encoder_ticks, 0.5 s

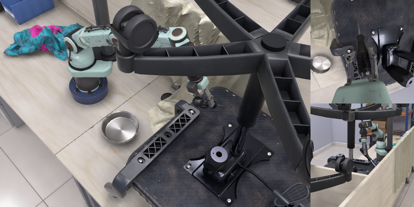R joints -50 52 16 25 42 84 51, 329 442 1088, 3 34 -94, 58 76 30, 30. Camera 910 288 1828, -61 1 -79, 1 100 0
1483,2640,2231,2334,2524,3008,2633,30

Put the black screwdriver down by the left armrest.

1489,2733,2148,2299,2446,2970,2667,28
